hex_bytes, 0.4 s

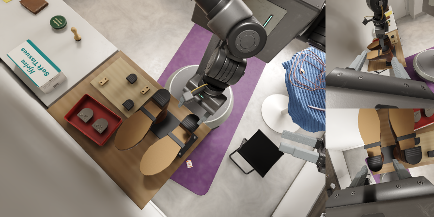R 130 620 210, -22 95 -24, -73 0 68, 72. L 336 491 97, -82 41 41, 57 64 52, 70. Camera 1686, 6 94 33, 100 -6 0

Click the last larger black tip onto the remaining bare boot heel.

7D29DA6337FB7E98002748008008008008008005C0
